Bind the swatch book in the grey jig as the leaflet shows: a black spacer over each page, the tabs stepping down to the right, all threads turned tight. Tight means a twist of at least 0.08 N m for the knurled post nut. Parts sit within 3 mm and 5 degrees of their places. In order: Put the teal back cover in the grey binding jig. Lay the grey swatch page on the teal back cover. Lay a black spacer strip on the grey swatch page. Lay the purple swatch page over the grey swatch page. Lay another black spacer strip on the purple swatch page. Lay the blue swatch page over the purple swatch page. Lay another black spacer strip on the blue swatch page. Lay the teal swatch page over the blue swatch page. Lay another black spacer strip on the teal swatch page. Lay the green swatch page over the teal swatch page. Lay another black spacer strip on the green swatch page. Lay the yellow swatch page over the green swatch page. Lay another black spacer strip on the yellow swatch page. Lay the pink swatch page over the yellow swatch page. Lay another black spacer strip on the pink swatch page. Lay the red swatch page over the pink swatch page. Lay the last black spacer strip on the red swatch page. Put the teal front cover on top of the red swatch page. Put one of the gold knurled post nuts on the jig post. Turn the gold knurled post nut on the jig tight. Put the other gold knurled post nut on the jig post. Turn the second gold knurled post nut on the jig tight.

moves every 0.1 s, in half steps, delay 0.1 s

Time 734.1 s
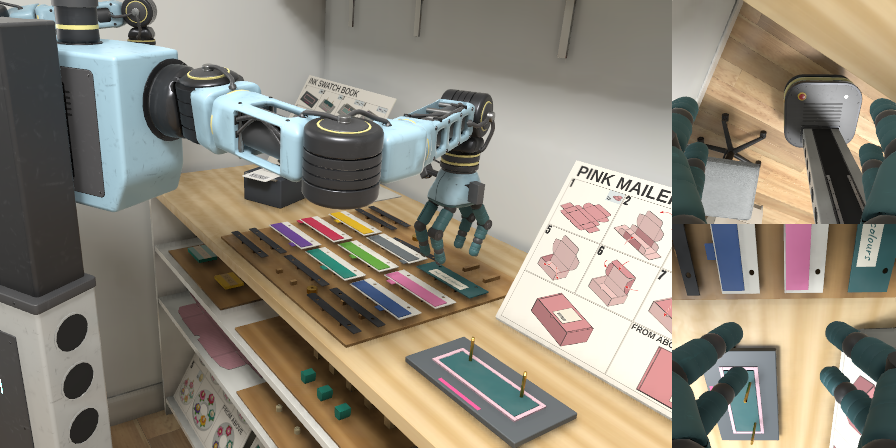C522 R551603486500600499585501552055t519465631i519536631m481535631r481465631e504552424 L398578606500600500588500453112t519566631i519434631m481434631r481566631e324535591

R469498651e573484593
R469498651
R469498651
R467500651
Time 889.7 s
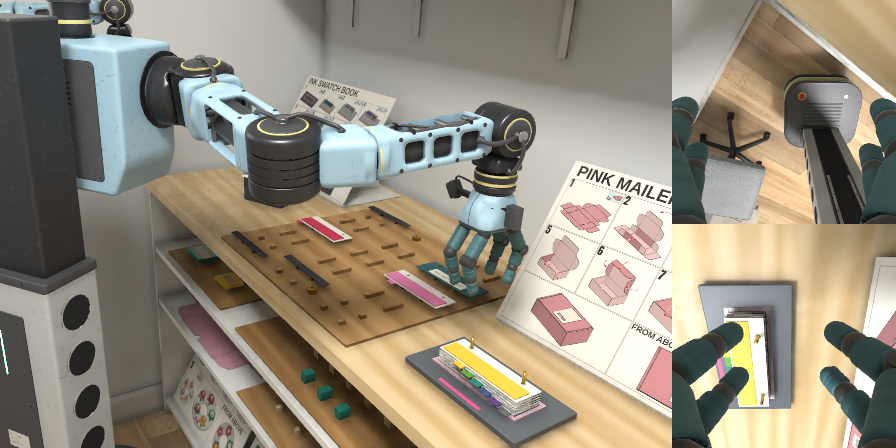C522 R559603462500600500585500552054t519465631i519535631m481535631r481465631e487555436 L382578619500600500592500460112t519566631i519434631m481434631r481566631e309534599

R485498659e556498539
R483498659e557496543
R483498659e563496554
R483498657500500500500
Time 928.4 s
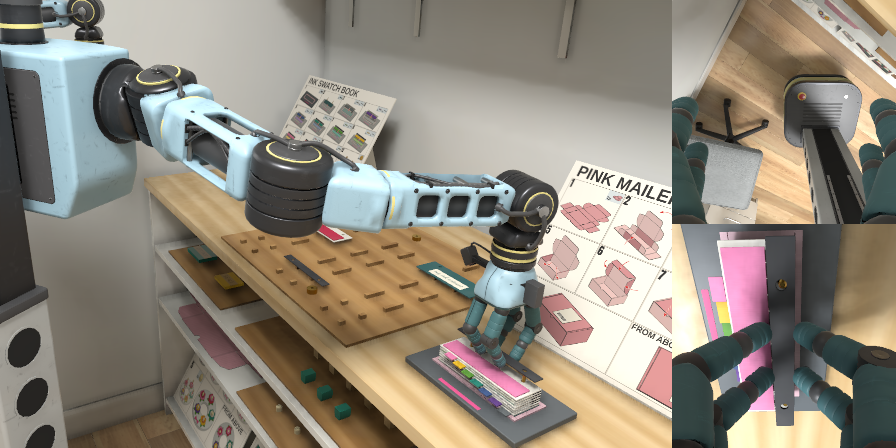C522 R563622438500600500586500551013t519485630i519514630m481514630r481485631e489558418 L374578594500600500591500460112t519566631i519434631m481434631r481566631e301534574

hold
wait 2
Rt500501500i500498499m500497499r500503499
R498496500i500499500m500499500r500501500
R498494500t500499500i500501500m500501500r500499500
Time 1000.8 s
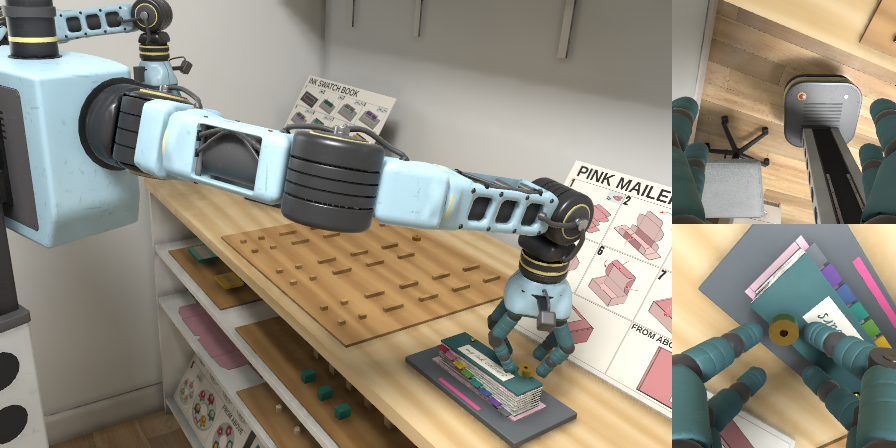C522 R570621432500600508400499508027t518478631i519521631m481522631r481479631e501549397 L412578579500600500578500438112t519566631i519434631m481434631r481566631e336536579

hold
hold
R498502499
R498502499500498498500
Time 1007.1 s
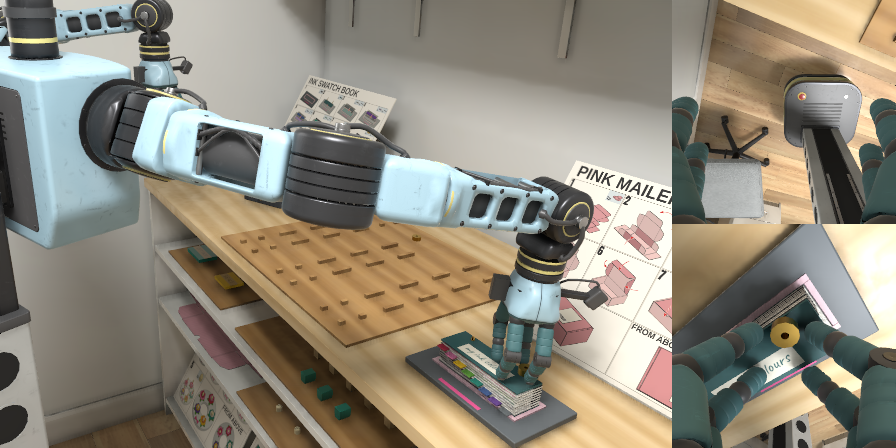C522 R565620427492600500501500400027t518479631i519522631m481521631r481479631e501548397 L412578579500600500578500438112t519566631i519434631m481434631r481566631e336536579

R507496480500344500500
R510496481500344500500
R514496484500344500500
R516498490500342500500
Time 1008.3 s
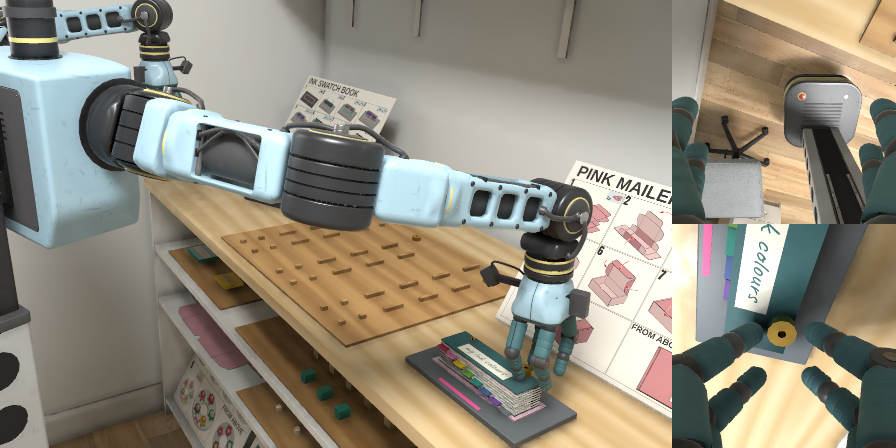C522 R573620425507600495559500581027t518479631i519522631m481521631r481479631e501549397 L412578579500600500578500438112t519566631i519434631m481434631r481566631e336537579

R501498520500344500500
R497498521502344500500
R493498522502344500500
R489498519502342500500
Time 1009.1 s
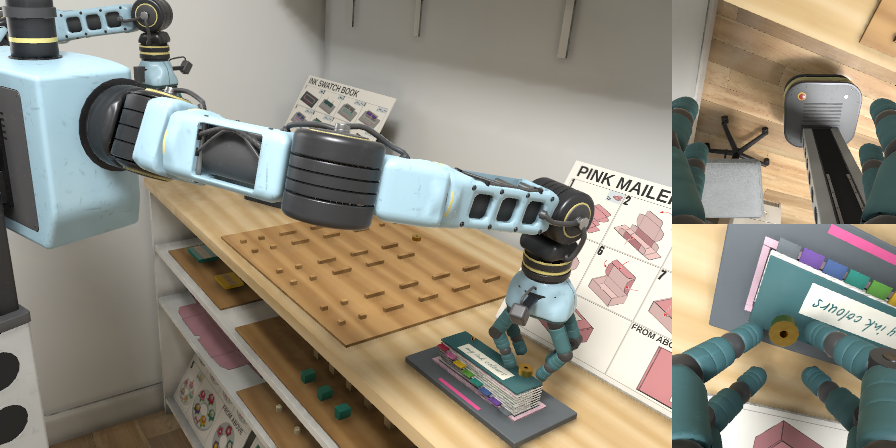C522 R572621431504600507420499560027t518479631i519522631m481521631r481479631e501549397 L412578579500600500578500438112t519566631i519434631m481434631r481566631e336537579

R476498502502350500500
R482498501502388500500
hold
R494498500
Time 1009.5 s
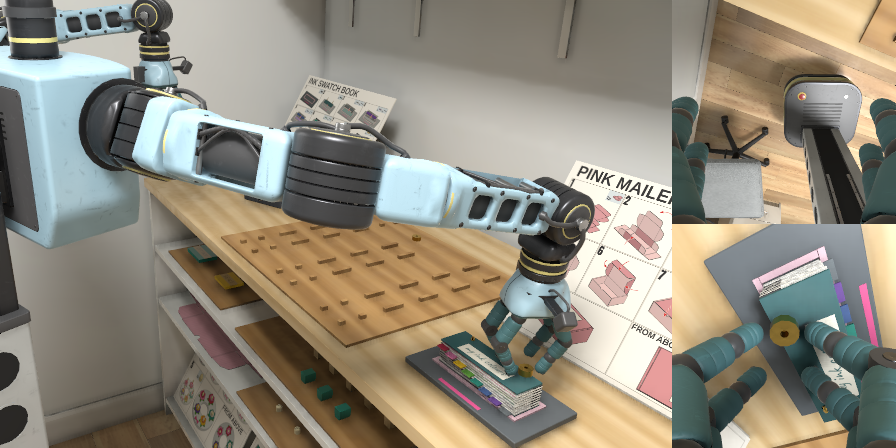C522 R569621432498600508401499486027t518479631i519522631m481521631r481479631e501548397 L412578579500600500578500438112t519566631i519434631m481434631r481566631e336537579

R496498499500490498500
hold
hold
R498498499500500500500
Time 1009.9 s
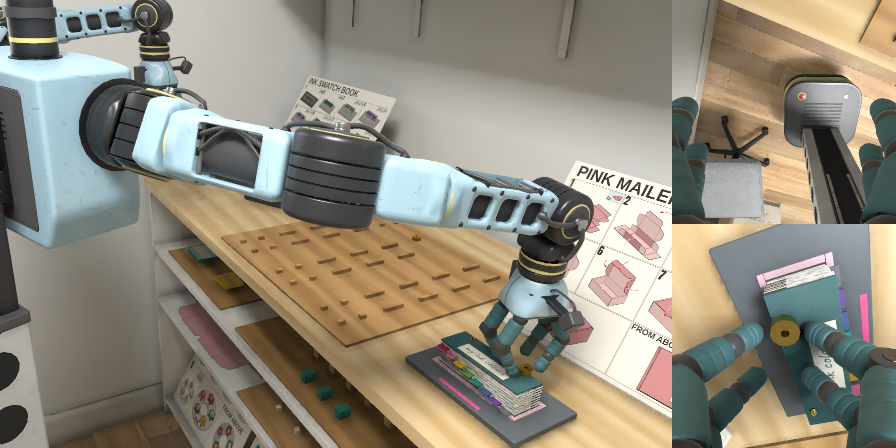C522 R568621432498600508404500474027t518479631i519522631m481521631r481479631e501548397 L412578579500600500578500438112t519566631i519434631m481434631r481566631e336537579

hold
hold
Rt500504500i500496500m500496500r500505500
hold
Rt500505500i500496500
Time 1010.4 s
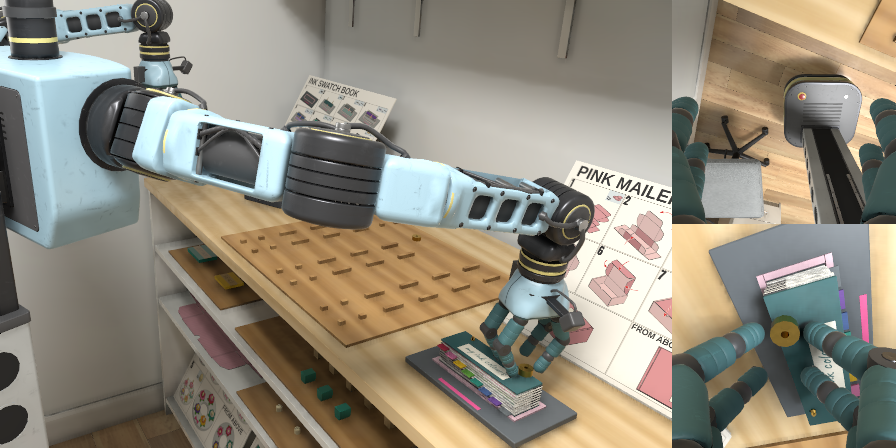C522 R568621432497600508404500474024t518480631i519520631m481520631r481481631e501548397 L412578579500600500578500438112t519566631i519434631m481434631r481566631e336537579

Rt500504500i500496500m500496500r500504500
Rt500504500i500496500m500496500
Rt500502499i500496499m500496499r500504499
Rt500505498i500491497m500493497r500508497
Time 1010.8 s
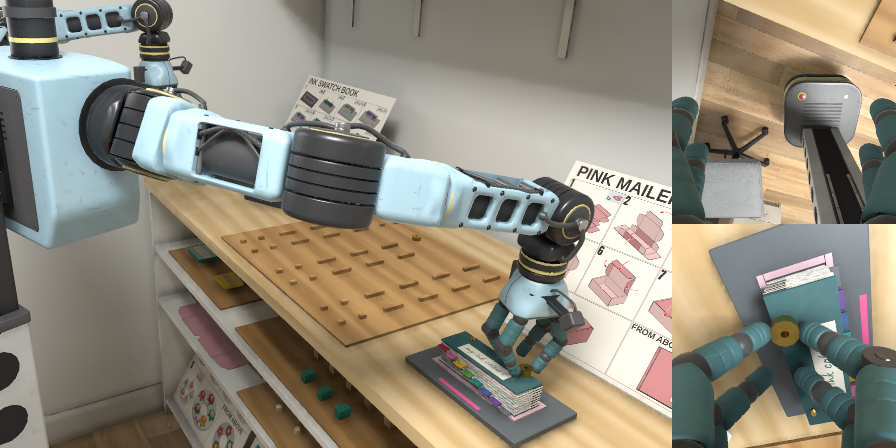C522 R568621432497600508404500474017t518484631i519517631m481515631r481485631e501548397 L412578579500600500578500438112t519566631i519434631m481434631r481566631e336537579

Rt500507497i500487495m500490496r500511495
R498498500500508500500
R504498501500546500500t500508497i500487495m500493497r500507497
R511498501500590500500m500496499r500504499
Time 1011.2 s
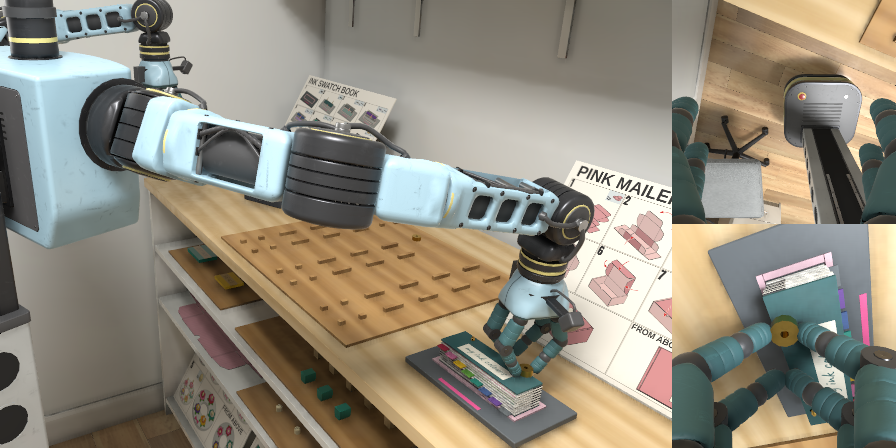C522 R568621432497600508403500476015t518485630i519516631m481507628r481494627e501548397 L412578579500600500578500438112t519566631i519434631m481434631r481566631e336537579

R516498498500628500500
R519496495498646499500i500489496m500497499
R518496491498654499500
R515498488500656500500
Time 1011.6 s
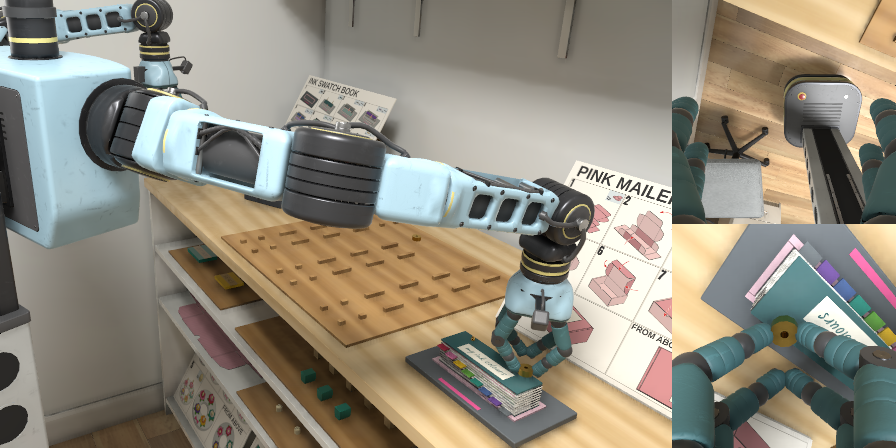C522 R571621432503600508408500538013t518486630i519515630m481507628r481494628e501548397 L412578579500600500578500438112t519566631i519434631m481434631r481566631e336537579

R512498482500656500500
R510498481500658500500
R505498478500658498500
R500498477500658498500
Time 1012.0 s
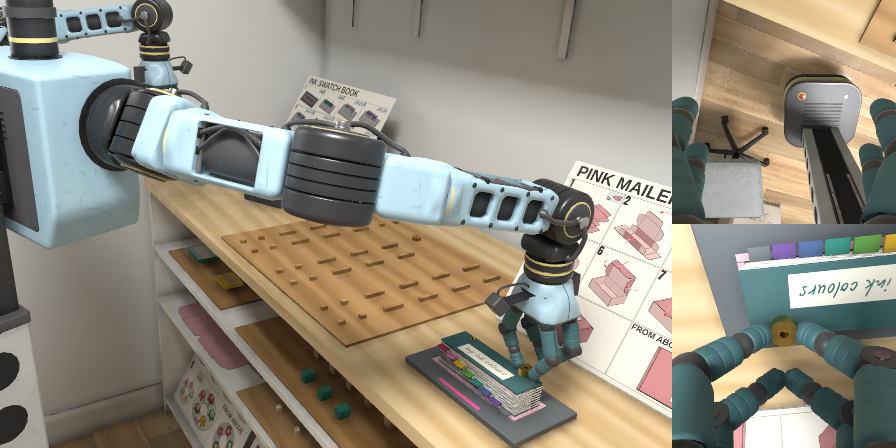C522 R574621429507600503466500594014t518485630i519515630m481507628r481494628e501548397 L412578579500600500578500438112t519566631i519434631m481434631r481566631e336537579

R495498479500658498500
R491496480500658500500
R487496481500656500500
R483498484500656500500
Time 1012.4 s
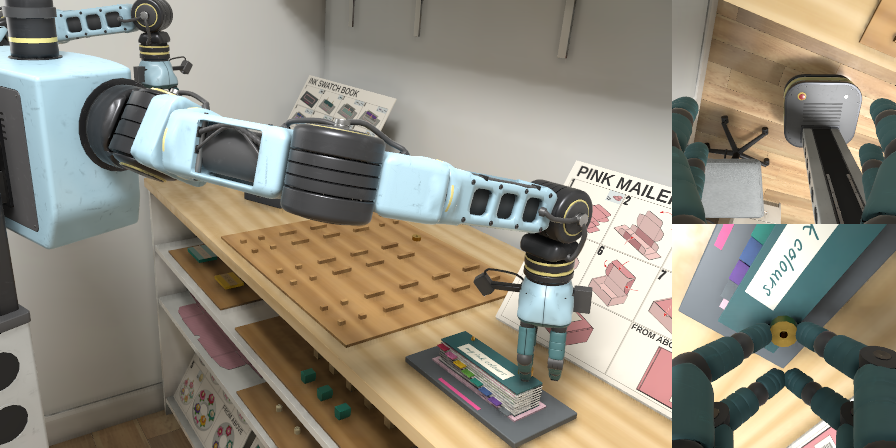C522 R573621425508600496547500588014t518485630i519515630m481507628r481494628e501547397 L412578579500600500578500438112t519566631i519434631m481434631r481566631e336537579

R480498487498656500500
R477496491498658500500
R476496496498658500500
R475498498500658500500
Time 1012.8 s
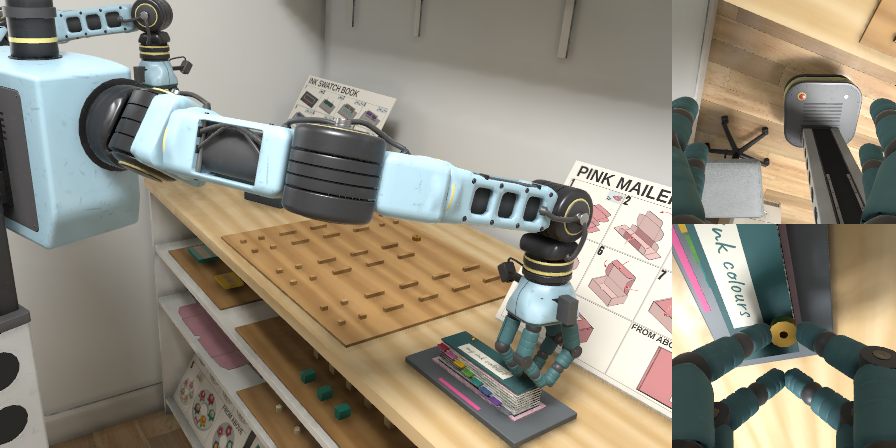C522 R571621423502600492597500525014t518485630i519515630m481507628r481494628e501547397 L412578579500600500578500438112t519566631i519434631m481434631r481566631e336537579

R474498505500658498500
R475498508500658498500e500508500 Le502500501
R479496514498658500500
R482496517500656500500
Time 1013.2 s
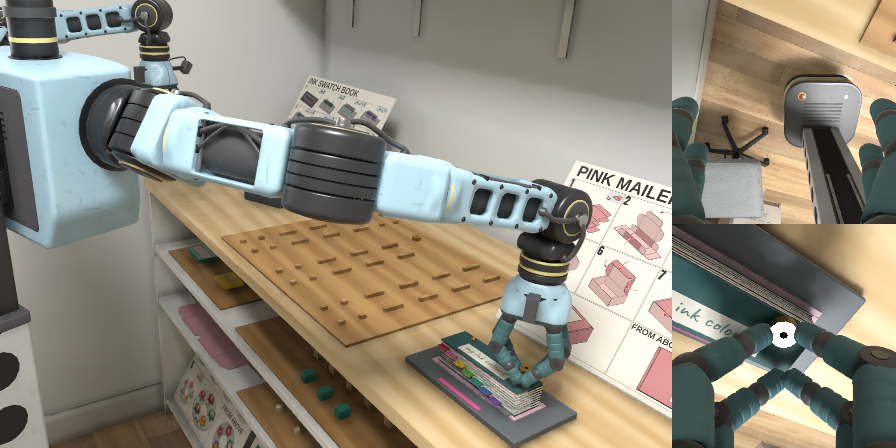C522 R567621424496600493583500445012t518486630i519514630m481506628r481495628e501547397 L412578579500600500578500438112t519566631i519434631m481434631r481566631e336537579

R486498518500656500500
R491498521500656500500
R495498522500658500500
R500498523498658500500
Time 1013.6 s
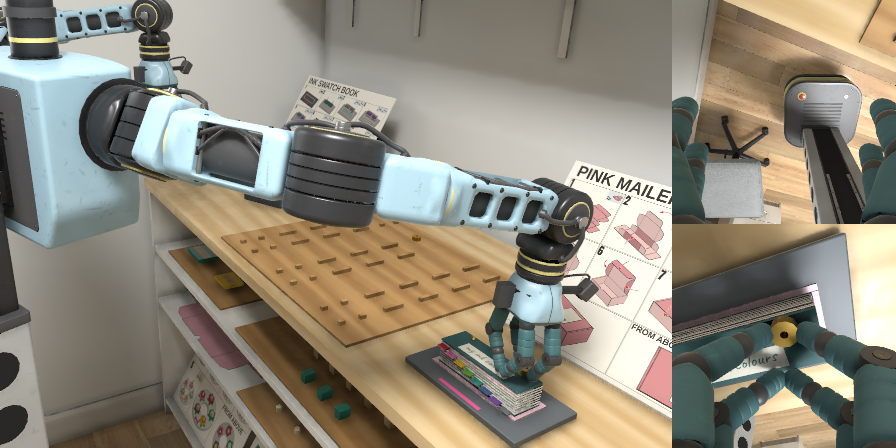C522 R565621427492600499516500401013t518486630i519515631m481507628r481494628e501548397 L412578579500600500578500438112t519566631i519434631m481434631r481566631e336537579

R504498522498658500500
R507498519500650500500
R505498513500610500500
R502498508500566500500
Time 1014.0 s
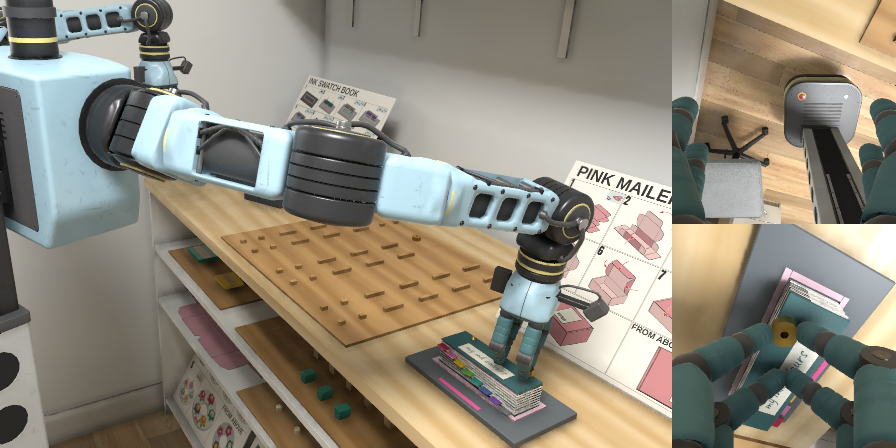C522 R566621430493600505439500421013t518486630i519515631m481507628r481494628e501548398 L412578579500600500578500438112t519566631i519434631m481434631r481566631e336537579

hold
hold
Rt501508498i499487495m500496498r500504498
hold
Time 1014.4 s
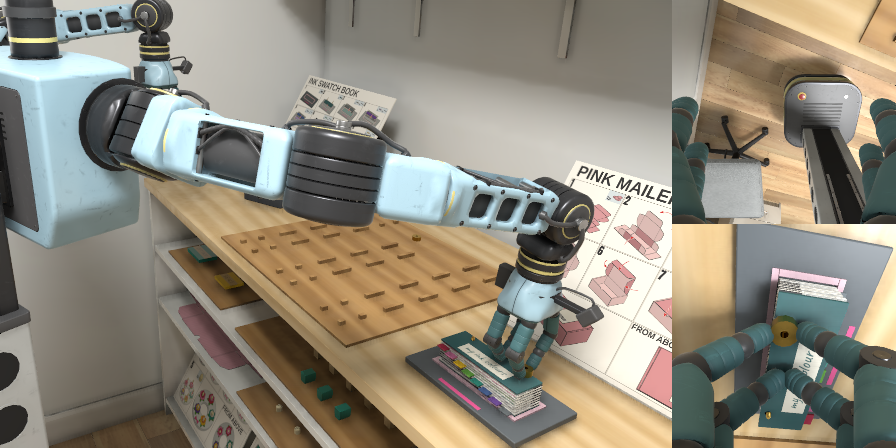C522 R566621431494600506424499435013t518486630i519515631m481507628r481494628e501548398 L412578579500600500578500438112t519566631i519434631m481434631r481566631e336537579

Rt500506499i500490497m500497499r500503499
Rt500502499i500497499m500499500r500501500
Rt499499499i500501500m500501500r500499500
Rt500497499i500503500m500503500r500497500
Rt500495500i500505500m500505500r500495500
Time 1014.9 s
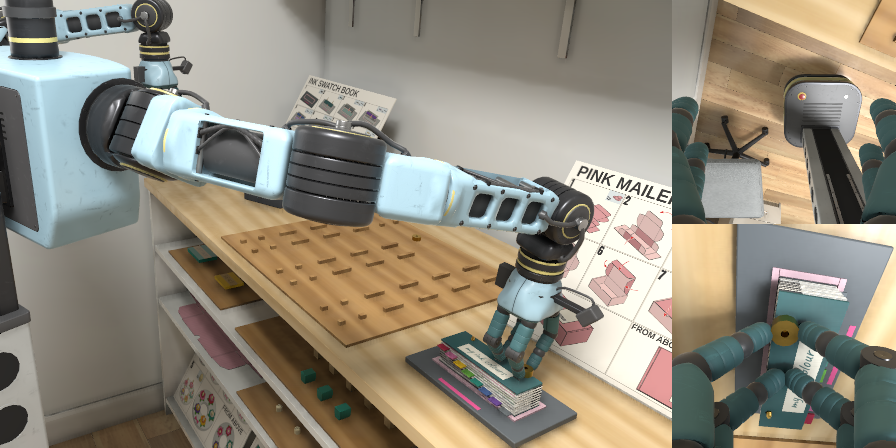C522 R566621431494600506424499435016t518484630i519517631m481508628r481493628e501548398 L412578579500600500578500438112t519566631i519434631m481434631r481566631e336537579

Rt500494501i500505500m500509502r500490502
Rt500496501m500510502r500489502
Ri500501500m500509502r500491502
R498498499500492500500r500494501
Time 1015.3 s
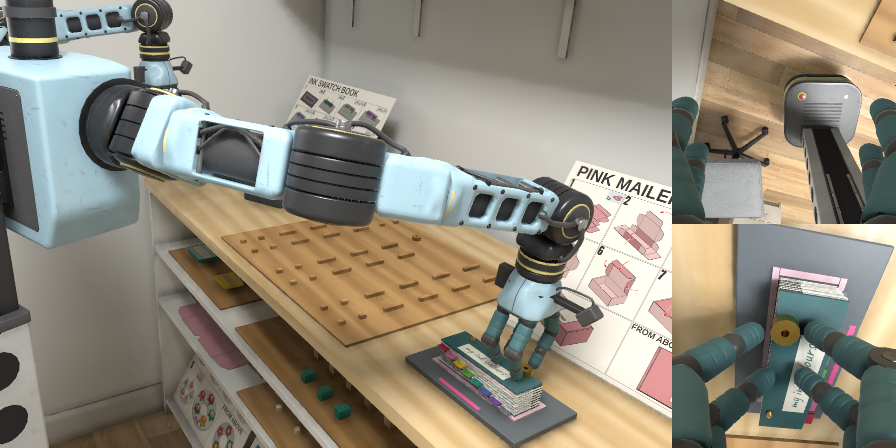C522 R566621431494600506424499435026t518479631i519522631m481517630r481484630e501548398 L412578579500600500578500438112t519566631i519434631m481434631r481566631e336537579

R494498493500454500500r500496501
R491496488502408500500m500502501
R489496482502372500500
R488496478502354500500
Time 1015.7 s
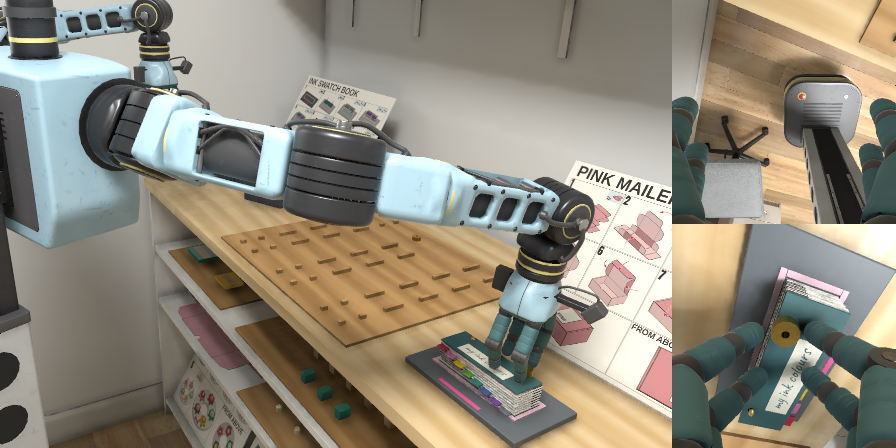C522 R566621430493600504445500417026t518479631i519521631m481521631r481479631e501548398 L412578579500600500578500438112t519566631i519434631m481434631r481566631e336537579

R492496477500348500500
R496498478500344500500
R503498479500344500500
R507498480500342500500
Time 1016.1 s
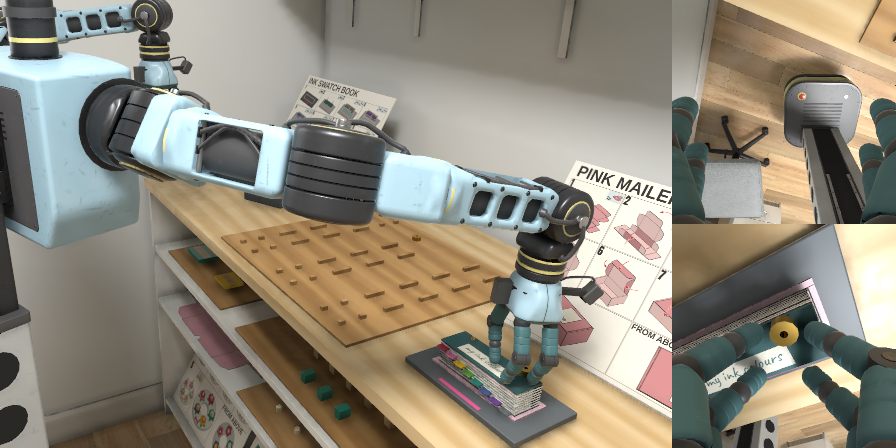C522 R565620426492600498521500402026t518479631i519521631m481521631r481479631e501548398 L412578579500600500578500438112t519566631i519434631m481434631r481566631e336537579

R512496482500344500500
R514496484500342500500
R517498487500344500500
R518498491500342500500
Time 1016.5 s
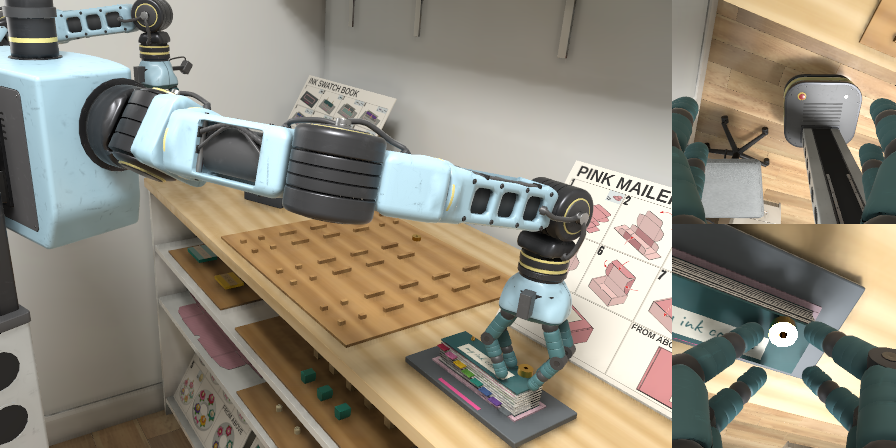C522 R567620424496600492587500450026t518479631i519521631m481521631r481479631e501547398 L412578579500600500578500438112t519566631i519434631m481434631r481566631e336537579

R520498497500344500500
R519498503500342500500e500508500 Le502500501
R518498508502344500500
R518498512502342500500
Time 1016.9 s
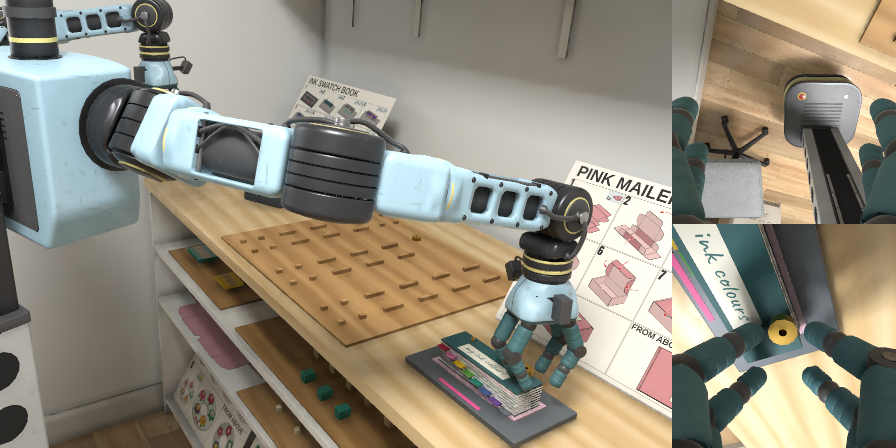C522 R571620423503600492595500531026t518479631i519521631m481521631r481479631e501547397 L412578579500600500578500438112t519566631i519434631m481434631r481566631e336537579

R514498515500342500500
R511498518500342500500
R505498521500344500500
R502498522500344500500
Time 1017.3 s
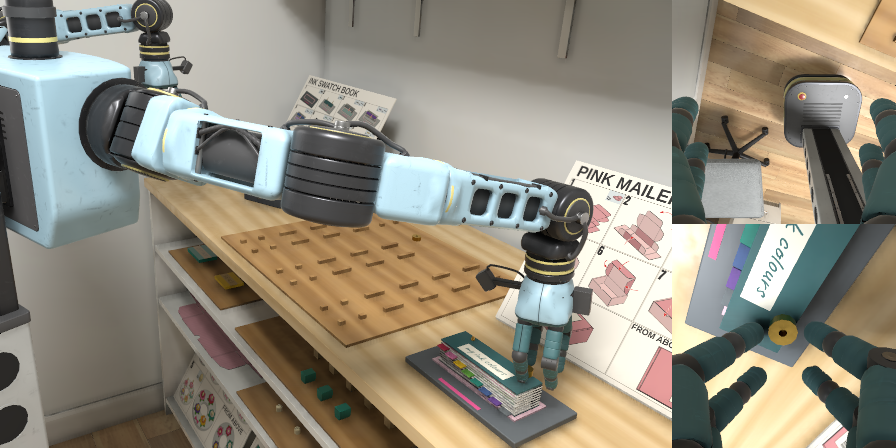C522 R573620426507600497541500591026t518479631i519521631m481521631r481479631e501548397 L412578579500600500578500438112t519566631i519434631m481434631r481566631e336537579

R497498521500344500500
R493498522502342500500
R489498519502342500500
R484498519502342500500
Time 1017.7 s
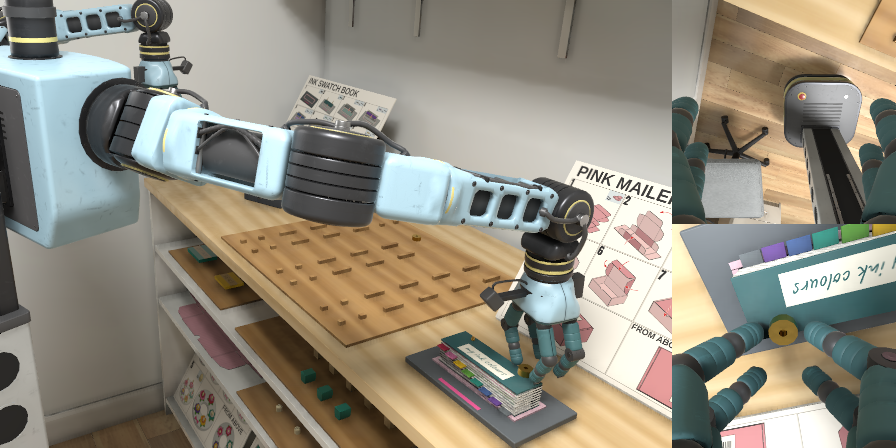C522 R573620429507600503460500592026t518479631i519521631m481521631r481479631e501548397 L412578579500600500578500438112t519566631i519434631m481434631r481566631e336537579

R481498515502344500500
R478500512502344500500
R477500506502344500500
R476500502502350500500
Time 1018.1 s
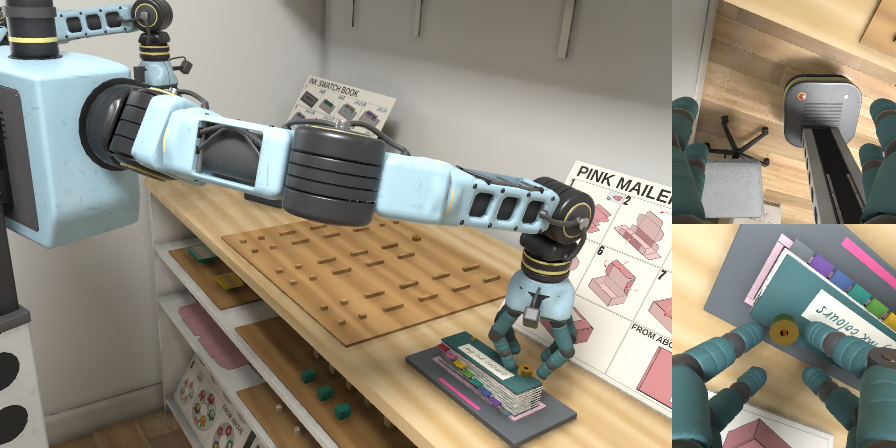C522 R571620432502600508405499533026t518479631i519521631m481521631r481479631e501548397 L412578579500600500578500438112t519566631i519434631m481434631r481566631e336537579

R482498501500388500500
R487498499
R494498500500470500500
R496498499
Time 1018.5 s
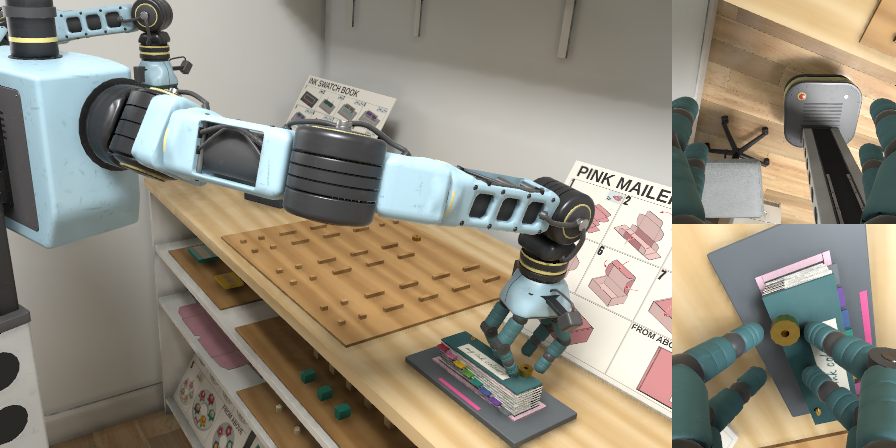C522 R568621432497600508403499476026t518479631i519521631m481521631r481479631e501548398 L412578579500600500578500438112t519566631i519434631m481434631r481566631e336537579

hold
hold
hold
Rt500505500i500495500m500495500r500504500
hold
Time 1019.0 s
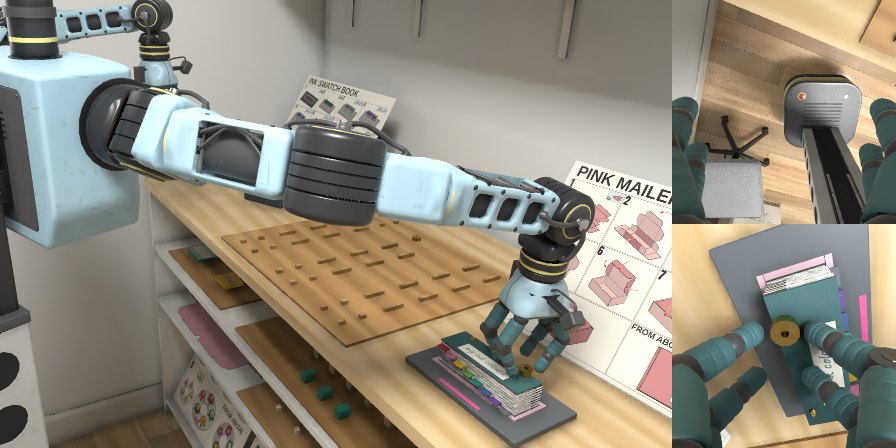C522 R568621432497600508404499473026t518479631i519521631m481521631r481479631e501548398 L412578579500600500578500438112t519566631i519434631m481434631r481566631e336537579

Rt500505500i500495500m500495500r500504500
Rt500504500i500496500m500496500r500504500
Rt500502499i500497499m500497499r500502499
Rt500505498i500492497m500493497r500507498
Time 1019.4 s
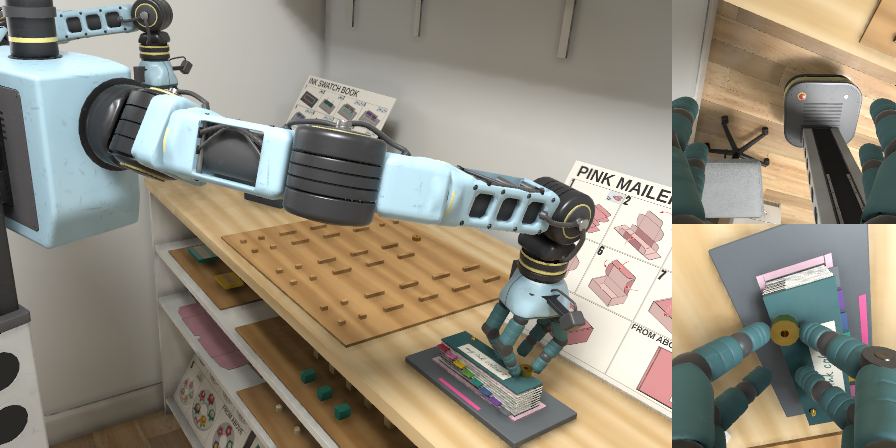C522 R568621432497600508404499473017t518484631i519517631m481516631r481484631e501548398 L412578579500600500578500438112t519566631i519434631m481434631r481566631e336537579

Rt500508497i500487495m500489495r500510496
Ri500487495m500490496r500510496
R498498500500508498500t500508497i500486495m500492497r500508497
R504498501500546498500m500496499
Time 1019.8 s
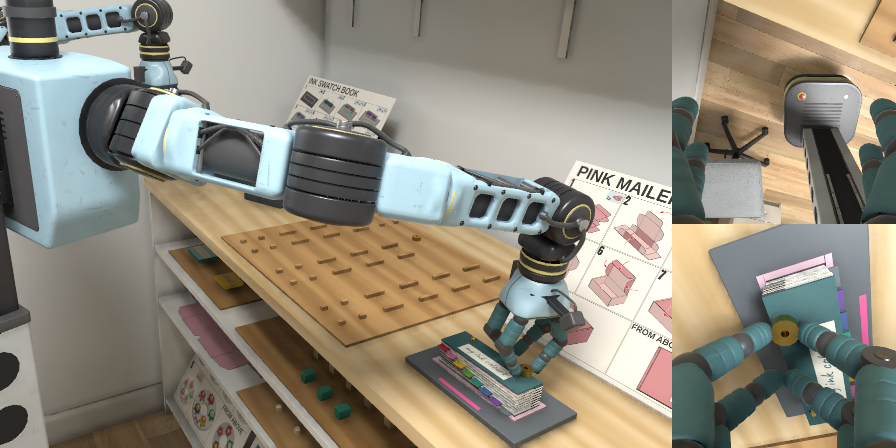C522 R568621432497600508404499474015t518485631i519516631m481506627r481492627e501548398 L412578579500600500578500438112t519566631i519434631m481434631r481566631e336537579

R510498499500590498500r500503499
R516498498500626500500
R519498495500642500500
R518498491500650500500
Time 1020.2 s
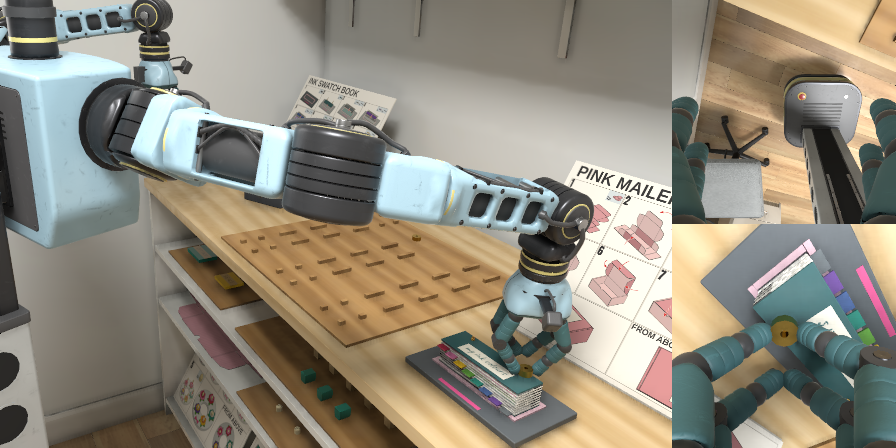C522 R570621432501600508402500518014t518485631i519516631m481506628r481493628e501548397 L412578579500600500578500438112t519566631i519434631m481434631r481566631e336537579

R515498488500652498500
R512496484500654498500e499504496
R510496481500654498500t501508498i500488496m500497499r500503499e501504498
R505496480500654500500e500504500
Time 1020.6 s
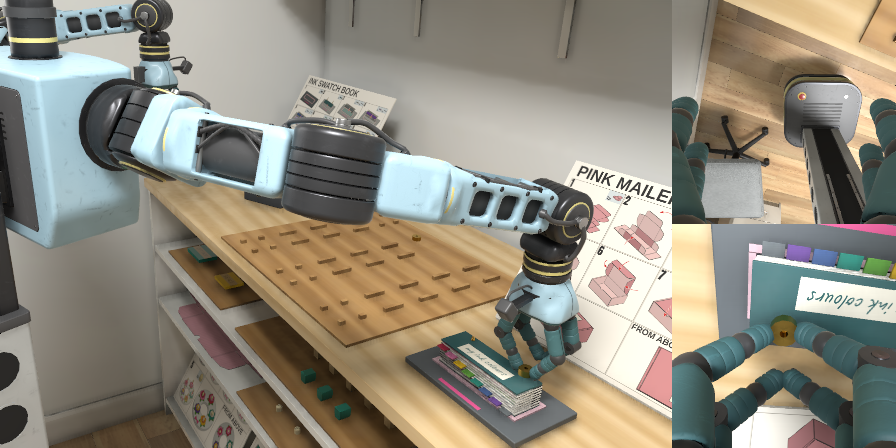C522 R573621430507600505445500583012t518486630i519514630m481505627r481493627e501547397 L412578579500600500578500438112t519566631i519434631m481434631r481566631e336537579

R500498477500654500500e502502501
R496498478500654500500t500507498i500489496m500498500r500502500e502502501
R493498479500654500500t500506497i500491496m500501500r500500501e500502500
R487498481500654500500t500505498i500493497m500502501r500498501
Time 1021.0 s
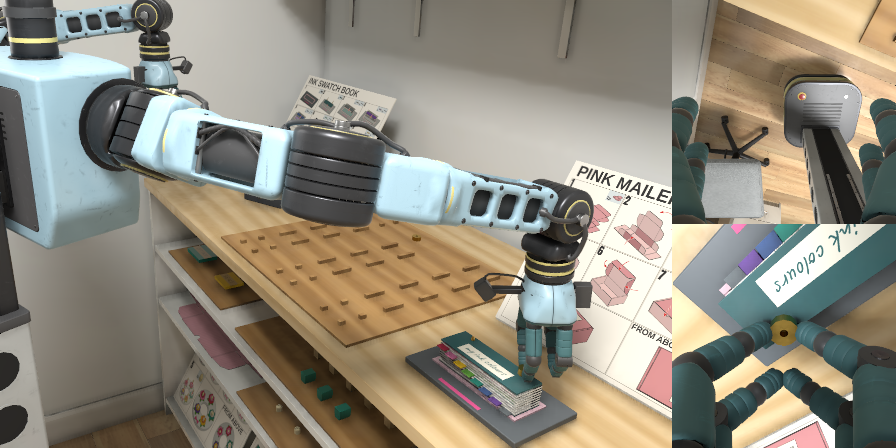C522 R574621426508600498523500597014t519485631i519515631m481506628r481493628e501548397 L412578579500600500578500438112t519566631i519434631m481434631r481566631e336537579

R483498484498654500500t500504498i500494498m500503501r500497501
R480498487498654500500
R479498489498654499500t500506498i500492497m500499499r500500499
R476498494498654499500t500508498i500490497m500497499r500503499
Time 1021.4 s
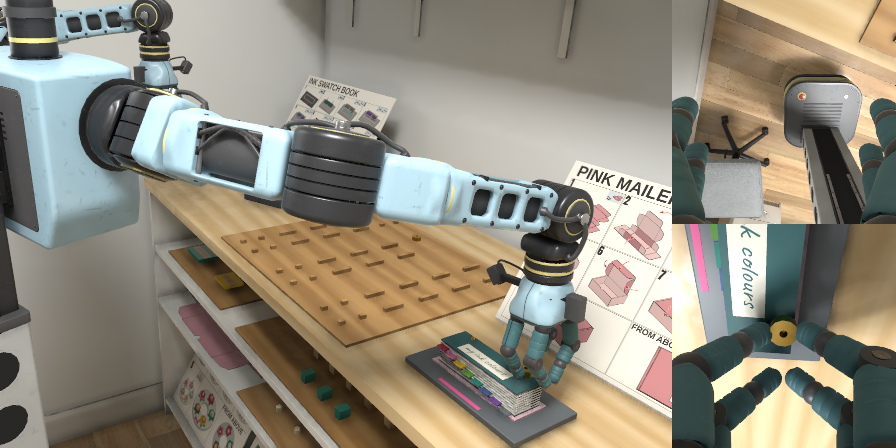C522 R572621424504600493587500550014t518485631i519515631m481509629r481490629e501548397 L412578579500600500578500438112t519566631i519434631m481434631r481566631e336537579

R475496498500654498500t500509497i500488496m500495498r500505498
R476498502500654500500m500495498r500505498
R477498508500654500500t500508497m500497499r500503499
R478498512500654500500t500507498i501490497m500499500r500501500
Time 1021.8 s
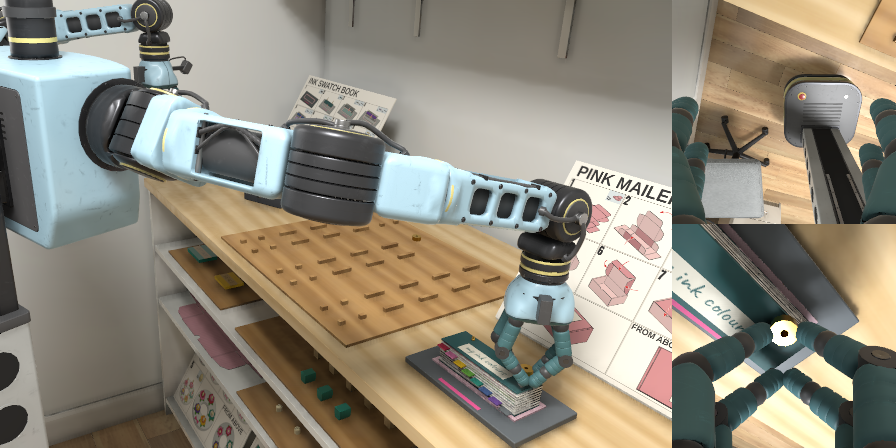C522 R568621423498600492596500471014t518486631i519515631m481506628r481493628e501548397 L412578579500600500578500438112t519566631i519434631m481434631r481566631e336537579

R481498515498654500500t500506498i501491497m500501500r500499500
R484498517498654500500t500505498i501492497
R489498519498654500500t501504499i501493498m500502501r500498501
R493496520500654500500
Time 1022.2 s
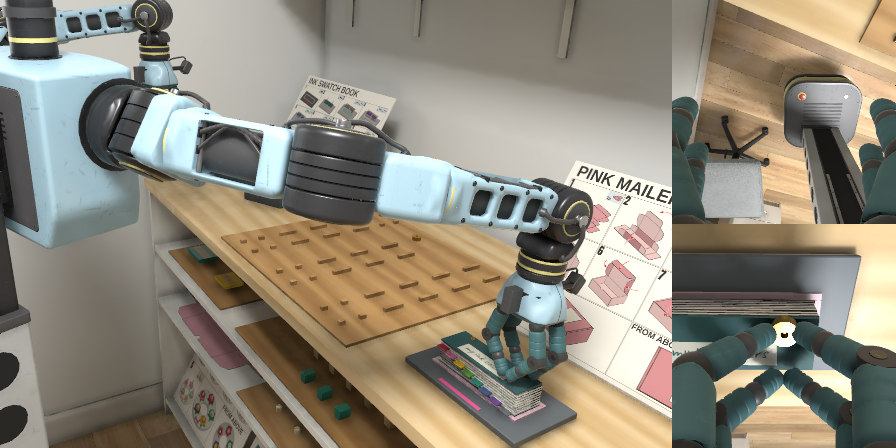C522 R565621426492600496545500411009t518488630i519513630m481507628r481492628e501548398 L412578579500600500578500438112t519566631i519434631m481434631r481566631e336537579

R495496522500646500500m500502501r500498501
R498498515500608500500i501496499m500502501r500498501
R498498509500564500500t500502500i501497499m500503501r500497501
Rt500501500i501497499m500503501
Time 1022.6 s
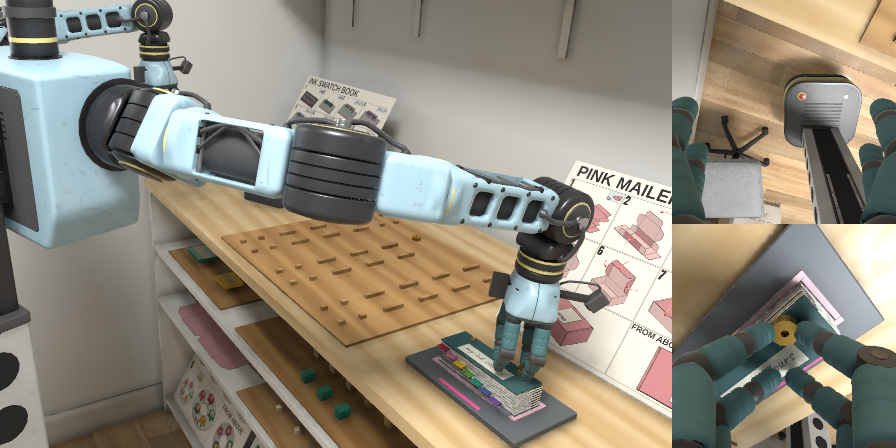C522 R565620429491600502476500403012t519486631i519515631m481509629r481490629e501547398 L412578579500600500578500438112t519566631i519434631m481434631r481566631e336537579

Ri501497499m500503501r500497501
Ri501497499
Ri501497499
Rt500501499i501497499
Rt500501500i500499500
Rt500499500i500501500
Rt500497500i500503500m500503500r500497500
Rt500495500i500505500m500505500r500495500
Rt500494499i500506499m500508500r500493500
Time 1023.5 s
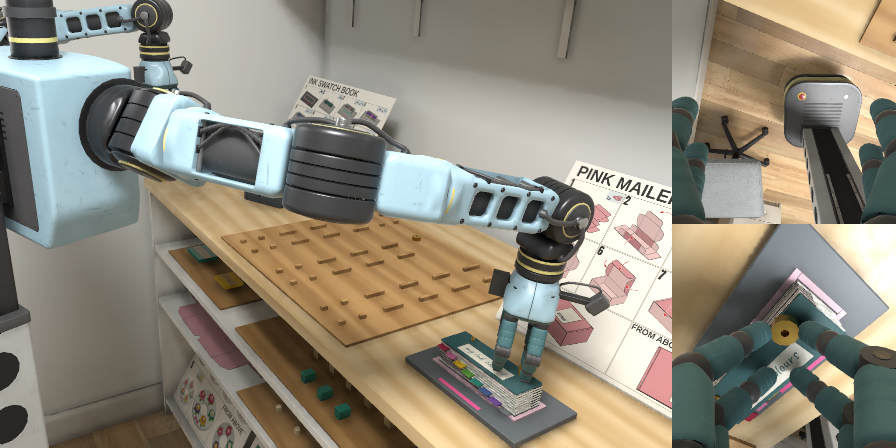C522 R565620429492600503468500405018t519484631i519518632m481512630r481486631e501547398 L412578579500600500578500438112t519566631i519434631m481434631r481566631e336537579

Rt500496500i500504500
Ri500502500m500505501
R498498499500494500500
R496498493500456500500i500499500
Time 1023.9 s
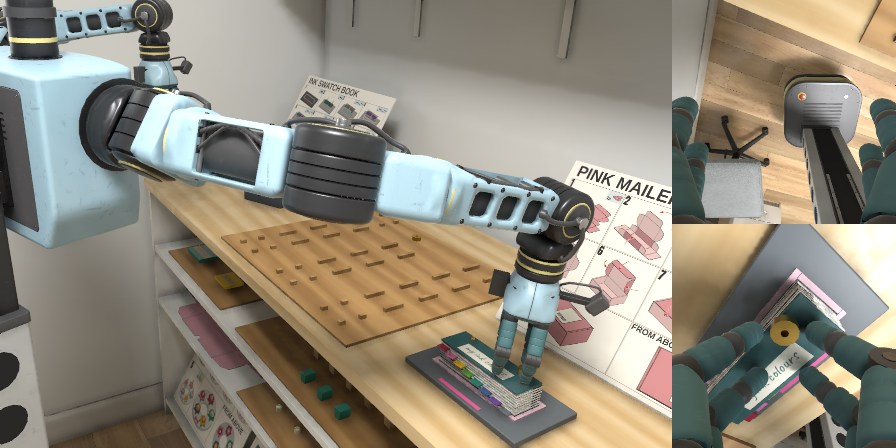C522 R565620429492600503468500405028t519478631i519522631m481520631r481480631e501547398 L412578579500600500578500438112t519566631i519434631m481434631r481566631e336537579

R495496487500412500500m500501500r500499501
R497496482500376500500
R501496479500358500500
R505496480502352500500e500508498 Le502500501
